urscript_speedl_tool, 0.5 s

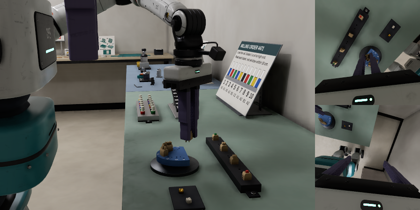R -79 13 352, 0 100 0, 17 0 -98, 128. L 72 244 721, 1 100 -1, -66 0 -75, 17. Base. Camera 336, 0 23 97, 100 2 0

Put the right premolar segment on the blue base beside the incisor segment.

speedl(in_tool([0.000, 0.000, 0.000, 0.00, 0.00, 0.00]), a=5) # right
rq_move(0) # right
speedl(in_tool([-0.045, 0.058, 0.027, 0.00, 0.00, -0.48]), a=5) # left
rq_move(237) # left
set_base([0.000, 0.000, 0.000])
